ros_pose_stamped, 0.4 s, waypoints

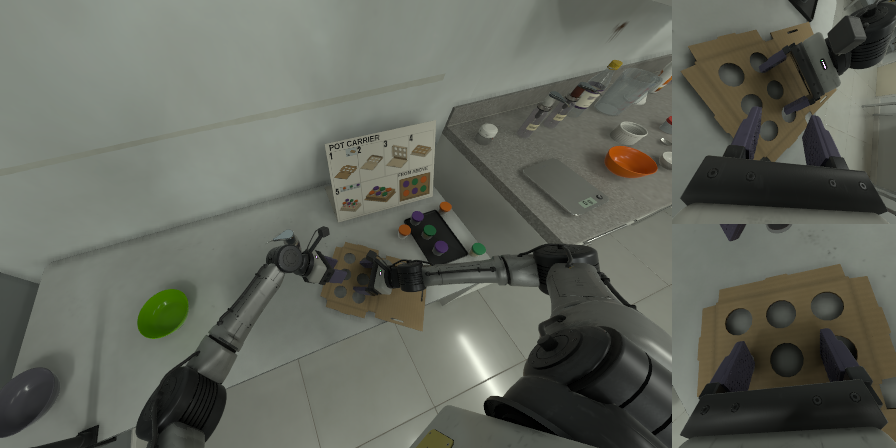R 374 -274 30, 62 45 -64, 59 -81 1, 81. L 419 -198 117, -41 -65 -64, -89 13 44, 52. Base. Camera 215 -42 788, 42 -32 -85, -61 -79 0
right_pose: {position: {x: 0.3741, y: -0.2743, z: 0.0304}, orientation: {x: -0.860, y: -0.284, z: -0.403, w: 0.129}}
right_gripper: {position: 0.0811}
left_pose: {position: {x: 0.4188, y: -0.1985, z: 0.1170}, orientation: {x: 0.652, y: -0.626, z: 0.085, w: 0.418}}
left_gripper: {position: 0.0524}
base: {forward: 0.0000, left: 0.0000, turn_left: 0.000}

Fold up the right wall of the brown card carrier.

right_pose: {position: {x: 0.3439, y: -0.2593, z: 0.0321}, orientation: {x: -0.809, y: -0.408, z: -0.378, w: 0.190}}
right_gripper: {position: 0.0697}
left_pose: {position: {x: 0.4186, y: -0.1984, z: 0.1171}, orientation: {x: 0.652, y: -0.627, z: 0.085, w: 0.418}}
